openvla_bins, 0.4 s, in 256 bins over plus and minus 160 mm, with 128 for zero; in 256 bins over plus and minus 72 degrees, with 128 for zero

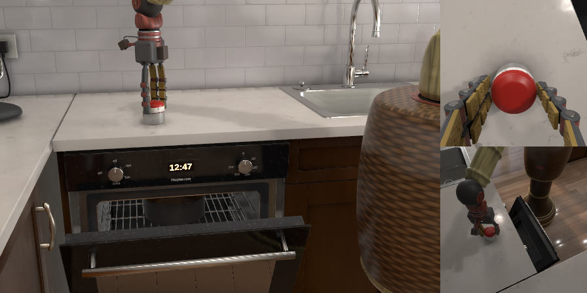R -189 -118 1431, 1 96 28, -29 27 -92, 65. Camera 1274, 0 -96 -29

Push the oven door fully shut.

130 126 126 128 128 128 167
